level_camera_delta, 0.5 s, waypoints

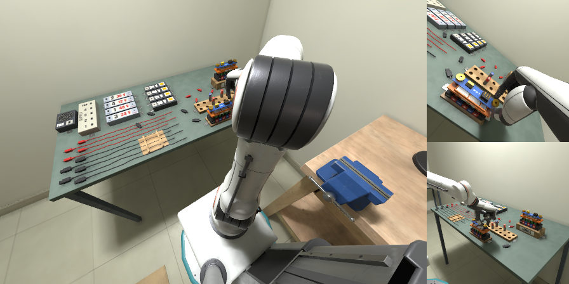R 103 472 643, -4 100 7, -54 -7 84, 13, tips 20 42 177, 24 91 179, 9 63 99, -14 58 89, -30 58 80. Base. Camera 589, 0 80 60, 100 0 0

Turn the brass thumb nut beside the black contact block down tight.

R500500500500500500487t491518499i511482497m500500500r500500500l500500500 B500500499
